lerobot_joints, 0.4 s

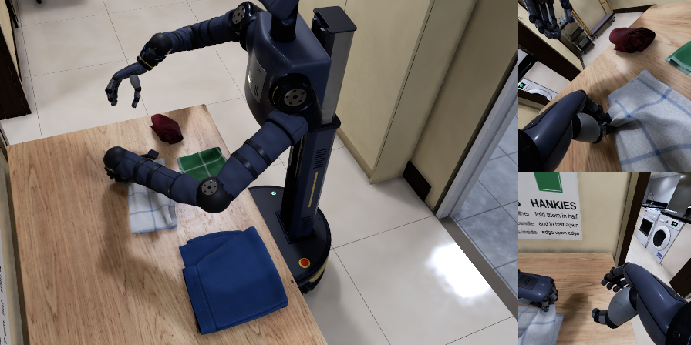R joints 37 45 -35 131 33 -81 84, 515 -141 968, 23 49 -84, 95 -31 8, 48, tips 15 15 124, 21 78 125, 4 78 125, -13 79 121, -27 81 109. L joints 67 28 -79 78 98 -58 -50, 554 42 815, 1 0 -100, -1 100 0, 0, tips 13 -38 125, 22 -50 125, 2 -48 125, -12 -47 121, -27 -48 109. Torso joints 654. Base. Camera 552 1165 2046, -25 -62 -74, -95 31 6
{"right_j1.pos": 36.7, "right_j2.pos": 45.2, "right_j3.pos": -35.4, "right_j4.pos": 131.3, "right_j5.pos": 32.8, "right_j6.pos": -81.4, "right_j7.pos": 83.7, "right_grip.pos": 50, "right_thumb_x.pos": 15.3, "right_thumb_y.pos": 15.0, "right_thumb_z.pos": 124.1, "right_index_x.pos": 20.9, "right_index_y.pos": 78.4, "right_index_z.pos": 125.3, "right_middle_x.pos": 4.1, "right_middle_y.pos": 78.0, "right_middle_z.pos": 125.3, "right_ring_x.pos": -12.5, "right_ring_y.pos": 78.6, "right_ring_z.pos": 121.5, "right_little_x.pos": -27.2, "right_little_y.pos": 80.9, "right_little_z.pos": 108.9, "left_j1.pos": 67.3, "left_j2.pos": 28.4, "left_j3.pos": -79.3, "left_j4.pos": 77.8, "left_j5.pos": 98.1, "left_j6.pos": -58.5, "left_j7.pos": -50.2, "left_grip.pos": 0, "left_thumb_x.pos": 13.1, "left_thumb_y.pos": -38.4, "left_thumb_z.pos": 124.5, "left_index_x.pos": 22.4, "left_index_y.pos": -49.7, "left_index_z.pos": 125.5, "left_middle_x.pos": 1.9, "left_middle_y.pos": -48.3, "left_middle_z.pos": 125.2, "left_ring_x.pos": -12.4, "left_ring_y.pos": -46.6, "left_ring_z.pos": 121.5, "left_little_x.pos": -27.2, "left_little_y.pos": -48.5, "left_little_z.pos": 109.3, "t1.pos": 653.7, "forward.pos": 0.0, "left.pos": 0.0, "turn_left.pos": 0.0}

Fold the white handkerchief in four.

{"right_j1.pos": 36.7, "right_j2.pos": 45.3, "right_j3.pos": -35.4, "right_j4.pos": 131.3, "right_j5.pos": 32.9, "right_j6.pos": -81.3, "right_j7.pos": 83.8, "right_grip.pos": 50, "right_thumb_x.pos": 15.4, "right_thumb_y.pos": 14.8, "right_thumb_z.pos": 124.1, "right_index_x.pos": 20.8, "right_index_y.pos": 78.4, "right_index_z.pos": 125.3, "right_middle_x.pos": 4.1, "right_middle_y.pos": 78.1, "right_middle_z.pos": 125.3, "right_ring_x.pos": -12.5, "right_ring_y.pos": 79.3, "right_ring_z.pos": 121.5, "right_little_x.pos": -27.7, "right_little_y.pos": 80.4, "right_little_z.pos": 108.9, "left_j1.pos": 70.6, "left_j2.pos": 31.0, "left_j3.pos": -78.0, "left_j4.pos": 83.4, "left_j5.pos": 97.0, "left_j6.pos": -60.3, "left_j7.pos": -42.4, "left_grip.pos": 0, "left_thumb_x.pos": 19.6, "left_thumb_y.pos": -71.8, "left_thumb_z.pos": 108.5, "left_index_x.pos": 18.2, "left_index_y.pos": -29.2, "left_index_z.pos": 116.0, "left_middle_x.pos": 4.5, "left_middle_y.pos": -39.3, "left_middle_z.pos": 121.0, "left_ring_x.pos": -12.4, "left_ring_y.pos": -46.5, "left_ring_z.pos": 121.5, "left_little_x.pos": -27.1, "left_little_y.pos": -48.5, "left_little_z.pos": 109.3, "t1.pos": 653.7, "forward.pos": 0.0, "left.pos": 0.0, "turn_left.pos": 0.0}
